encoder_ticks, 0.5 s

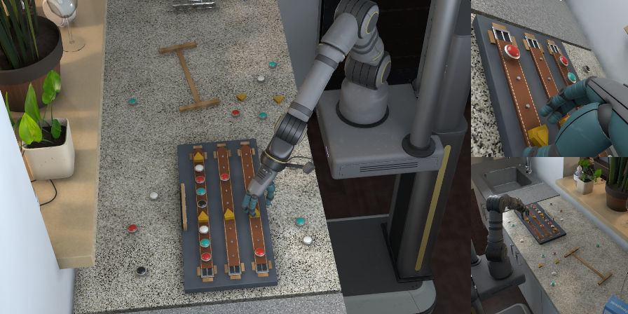R joints -54 19 -6 109 -23 18 35, 393 361 56, 0 0 -100, 83 56 0, 37, tips 13 14 104, 20 64 106, 6 64 105. Torso joints 579. Base. Camera 526 1553 1481, -5 -69 -72, -100 9 -3
1431,2263,1980,3284,1786,2252,2445,37,13,14,104,20,64,106,6,64,105,579,0,0,2048

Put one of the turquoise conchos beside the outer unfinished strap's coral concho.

1090,2238,1812,3374,1533,2358,2976,43,13,12,104,20,67,106,6,67,105,579,0,0,2048
